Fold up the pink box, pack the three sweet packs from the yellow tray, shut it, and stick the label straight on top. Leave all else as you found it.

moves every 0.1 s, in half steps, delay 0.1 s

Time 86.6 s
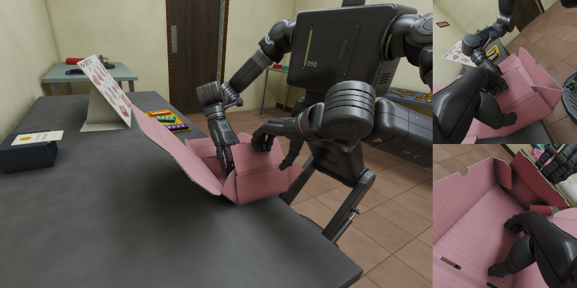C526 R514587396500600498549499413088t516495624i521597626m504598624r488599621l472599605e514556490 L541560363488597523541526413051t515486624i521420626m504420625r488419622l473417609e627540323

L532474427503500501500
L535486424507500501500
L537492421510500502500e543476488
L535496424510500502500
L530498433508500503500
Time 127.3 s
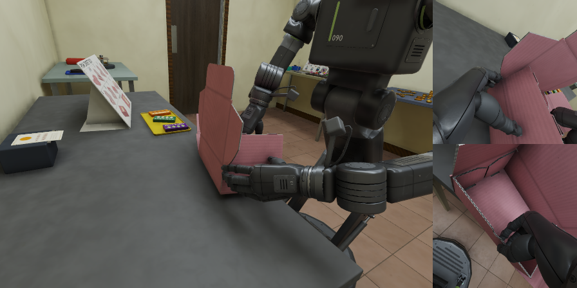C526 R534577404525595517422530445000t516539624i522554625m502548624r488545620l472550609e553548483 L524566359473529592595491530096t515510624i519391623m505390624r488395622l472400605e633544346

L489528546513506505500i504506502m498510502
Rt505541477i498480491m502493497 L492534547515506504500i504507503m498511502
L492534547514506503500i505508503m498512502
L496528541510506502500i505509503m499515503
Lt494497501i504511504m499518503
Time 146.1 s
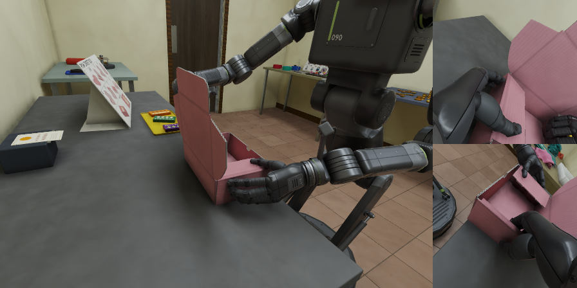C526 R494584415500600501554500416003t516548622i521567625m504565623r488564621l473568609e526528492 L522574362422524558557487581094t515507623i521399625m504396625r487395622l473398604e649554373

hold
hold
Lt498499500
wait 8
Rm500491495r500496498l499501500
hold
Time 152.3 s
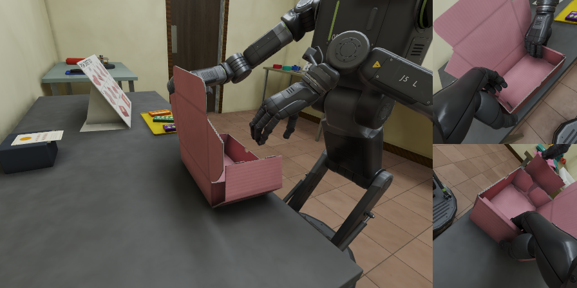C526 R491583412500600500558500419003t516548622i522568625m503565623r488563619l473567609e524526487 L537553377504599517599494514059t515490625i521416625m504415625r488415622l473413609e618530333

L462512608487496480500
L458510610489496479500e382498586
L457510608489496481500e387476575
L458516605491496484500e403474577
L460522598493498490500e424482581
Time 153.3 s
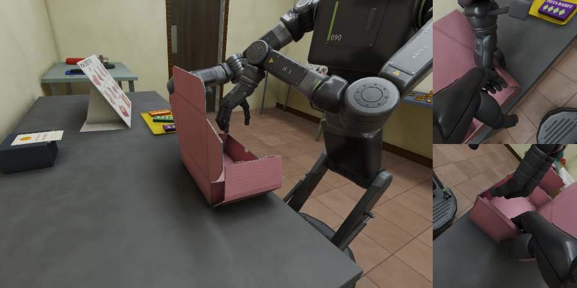C526 R491583412500600500558500419003t516548622i522568625m503565623r488563619l473567609e524526487 L520563418524597505595476520060t515491625i521416625m504415625r488415622l473413609e585529364

L503498497500500500500
hold
Rt500518491i499485495m501491496r500497499 L501502502500498500500
Rt500514494i499487496m501494497r500498499 L497512508500496500500e496496506
Rt500511495i499489497m501495498r500499500 L496520511500496500500e493492503
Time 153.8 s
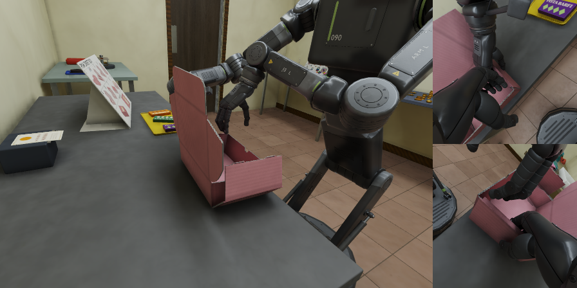C526 R491583412500600500558500419003t516548622i522568625m503565623r488563620l473567609e524526487 L520564418524597505595476521060t515491625i521416625m504415625r488415622l473413609e585529364

Rt500510496m501496499 L498522505e493490494
Rt500508496i500490497m500497499r500500501 L502522499e499496492
Rt500507497i500491497m500498499 L507526495i501497500
R502496499i500492497 L510530493
Rt500507498i500492498 L510534493500498496500i501493501
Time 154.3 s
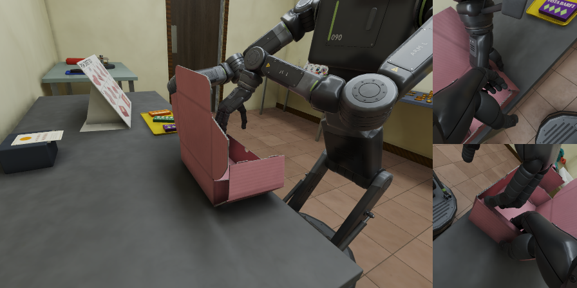C526 R491584412500600500558500419005t515547622i521568625m504566623r488564621l473567609e524526487 L518567419522597505595478522057t515491625i520421625m504415625r488415622l473413609e583527363

Rt500506498m500498499 L513536494i501491502
Ri499492498 Li501489502
L514524496i502487502
L513508499i502485502
L511492500i502484501
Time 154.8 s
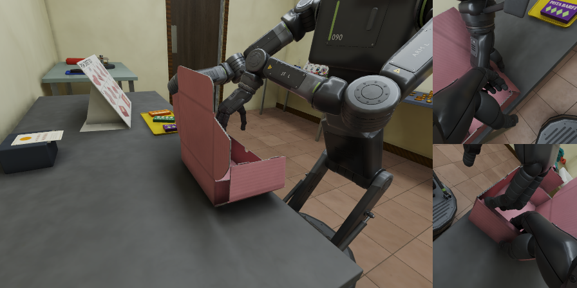C526 R491584412500600500558500419006t515547623i521568625m504566623r487564621l473567609e524526487 L518567419519598506595480523057t515491625i521422625m504415625r488415622l473413609e584528363

Rm500498500 L507478501i501486500
Ri500493498 L502472499i501489499
Li500498499
L504490500i499507500
Li499509500
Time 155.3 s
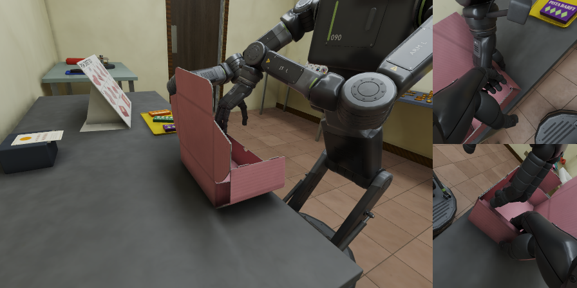C526 R491583412500600500558500419006t515547623i521568625m504566624r487564621l473567609e524526487 L519563419523597506594476523064t515491625i522407625m504415625r488415622l473413609e582526363

Li499507500
hold
hold
R504498498 L504498498
R506496498 L505498496
hold
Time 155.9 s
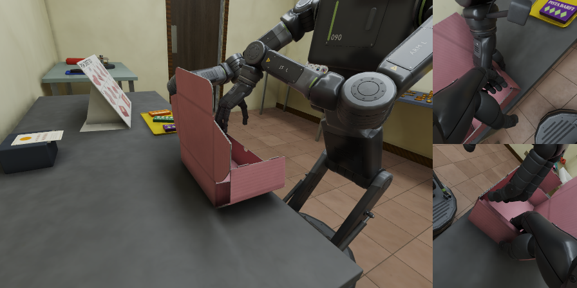C526 R491583412500600500558500419006t515547623i521568625m504566624r487564621l473567609e524526487 L519563419524597506594476523060t515491625i521416625m504415625r488415622l473413609e582526363

hold
R502498499
hold
L506496498t500498500i500503500m500503500r500503500l500503500
L523480483498502505500i500502500m500501500r500504500
L545462463498502510500t500493500i500504500m500502500
L560454437496504517500t500501500i500501500m500501500e545500422
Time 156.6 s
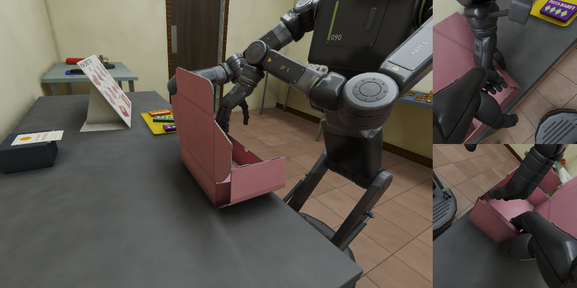C526 R491583412500600500558500419006t515547623i521568625m504566624r487564621l473567609e524526487 L521561417522598505595478523057t515489625i521418625m504417625r488418622l473416609e585527359

L566456417496506521500t500496500i500504500m500503500e560496402
L564464402496514526500t500501500i500499500m500501500
L559474396495522528500i500499500
L553482392496530530500
L550486389497536529500
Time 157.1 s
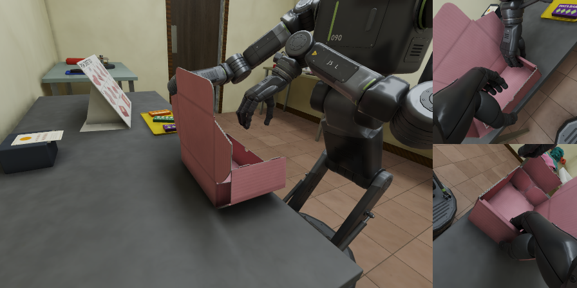C526 R491583412500600500558500419006t515547623i521568625m504566624r487564621l473567609e524526487 L535553395501600500599499512053t515487625i521419625m504419625r488418622l473416609e607524332

L548490385499540529500e662434391
L548494385503542527500e666410406
L546498384508542523500
L538500387510540522500
L525500413507530517500
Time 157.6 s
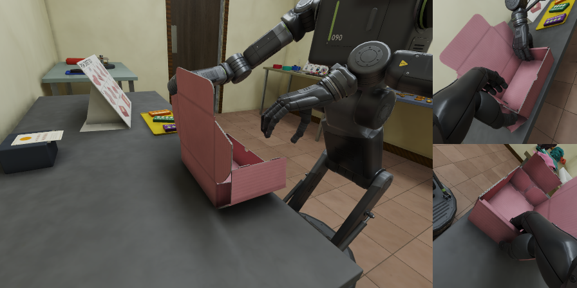C526 R492583412500600500558500419006t515547623i521568625m504566624r487564621l473567609e524526487 L546551367479598506595522477054t515488625i521419625m504419625r488418622l473416609e645503311

L513498440506522513500e542432482
L507498462506518508500
L506500465503516507500
L508500464502514506500
L510500463502514506500
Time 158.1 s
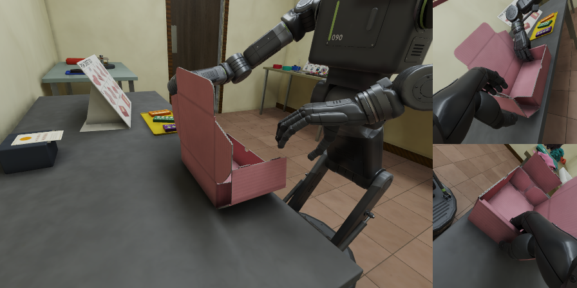C526 R491583412500600500558500419006t515547623i521568625m504566624r487564621l473567609e524526487 L549551354472595515587532462054t515488625i521419625m504419625r488418622l473416609e652490308

L505500461502516506500
L500502461501520508500
L497502464504524509500
L496502465505524511500
L482510464505528511500
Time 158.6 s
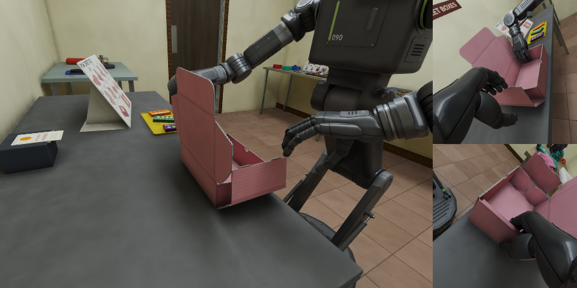C526 R492583412500600500558500419006t515547623i521568625m504566624r487564621l473567609e524526487 L549552344469593522578538450054t515488625i521419625m504419625r488418622l473416609e654493309

L455528463506536513500
L436546467507538510500
L431556477505532507500
L446546486502522504500
L472526495
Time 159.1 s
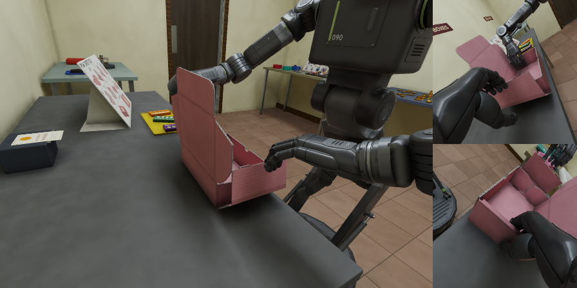C526 R491583411500600500558500419006t515547623i521568625m504566624r487564621l473567609e524526487 L537562336469588535558547433054t515488625i521419625m504419625r488418622l473416609e633509314

hold
hold
L503498501500500500500
hold
L499498503
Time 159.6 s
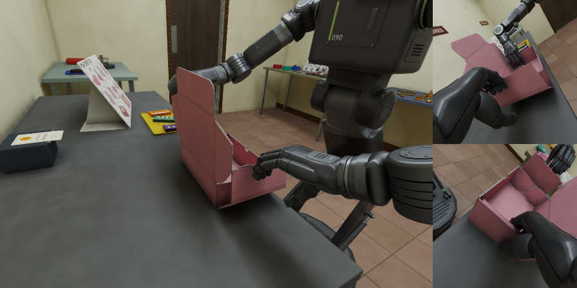C526 R492583412500600500558500419006t515547623i521568625m504566624r487564621l473567609e524526487 L535564335470588536556547432054t515488625i521419625m504419625r488418622l473416609e631510314

L500498504
L492500521
L483502540499502498500
L470496557494510496500
L463484562488520492500
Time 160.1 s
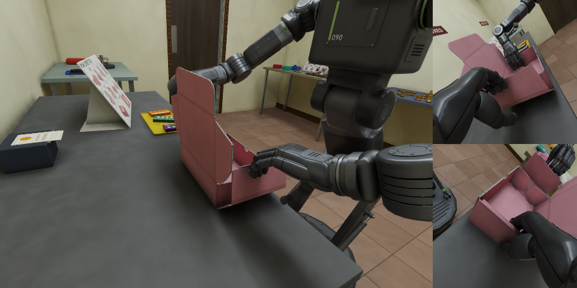C526 R492583412500600500558500419006t515547623i521568625m504566624r487564621l473567609e524526487 L532564340471588537555547431054t515488625i521419625m504419625r488418622l473416609e628510315

L458482564479522487500
L461490565473520483500e424466505
L462502562471518482500
L466510556471518484500
L472524547472518486500
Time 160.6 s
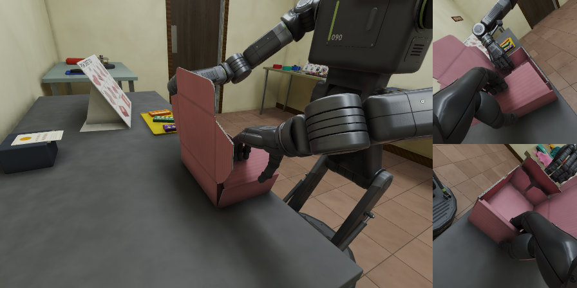C526 R491583412500600500558500419006t515547623i521568625m504566624r487564621l473567609e524526487 L523563355488597522547525415054t515488625i521419625m504419625r488418622l473416609e610504318

L478536534473518488500
L485544522476518491500
L491544515482514493500
L499540513485508496500
L505534515489502496500
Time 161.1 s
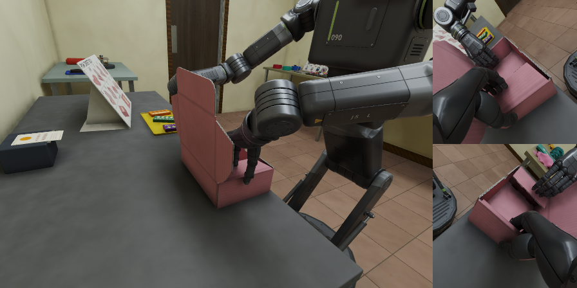C526 R491583412500600500558500419006t515547623i521568625m504566624r487564621l473567609e524526487 L519572361498600505536505407053t515488625i521419625m504419625r488418622l473416609e599504324

L507522512
hold
L503502501
hold
hold
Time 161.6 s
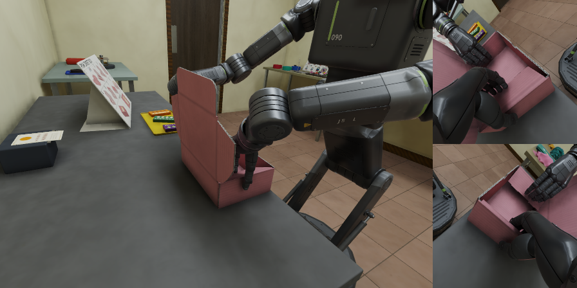C526 R492583412500600500558500419006t515546623i521568625m504566624r487564621l473567609e524526487 L519577362500600500535500406054t515488625i521419625m504419625r488418622l473416609e597505326

Lt500499499
Ri500494499l500499500 L504502498t500495499r500505500l500505500
L507508495500498500500t500492499i500504500m500502500r500506500l500506500
L510512493t500493500e503500497
L508514492t500494500i500505500m500504500r500503500l500503500
